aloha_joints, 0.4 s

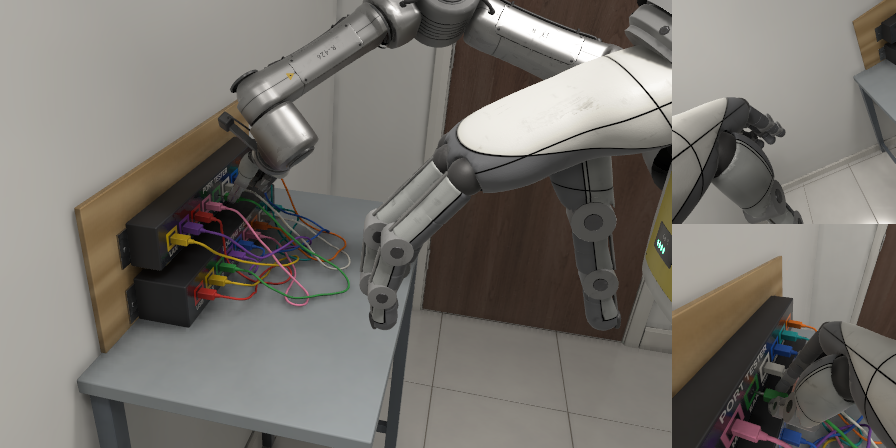R joints 109 37 -121 70 -100 80 -17, 778 -248 146, 56 -11 -82, -15 -99 3, 0, tips 17 39 134, 17 62 135, 7 49 67, -11 47 60. L joints 100 109 -66 109 -77 82 -154, 462 403 397, 0 0 -100, -100 0 0, 104, tips 9 10 133, 25 -112 135, 6 -113 135, -11 -113 131. Torso joints 674. Base. Camera 535 696 585, 6 -89 -46, -100 -8 4
[1.753, 1.907, -1.151, 1.901, -1.348, 1.435, -2.683, 1.00, 0.009, 0.010, 0.133, 0.025, -0.112, 0.135, 0.006, -0.113, 0.135, -0.011, -0.113, 0.131, 1.911, 0.650, -2.116, 1.217, -1.742, 1.392, -0.298, 0.00, 0.017, 0.039, 0.134, 0.017, 0.062, 0.135, 0.007, 0.049, 0.067, -0.011, 0.047, 0.060, 0.674, 0.000, 0.000, 0.000]

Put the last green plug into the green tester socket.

[1.752, 1.906, -1.151, 1.901, -1.349, 1.434, -2.683, 1.00, 0.009, 0.010, 0.133, 0.025, -0.112, 0.135, 0.006, -0.113, 0.135, -0.011, -0.113, 0.131, 1.903, 0.644, -2.114, 1.186, -1.742, 1.386, -0.319, 0.00, 0.020, 0.052, 0.130, 0.019, 0.050, 0.131, 0.007, 0.049, 0.067, -0.011, 0.046, 0.060, 0.674, 0.000, 0.000, 0.000]
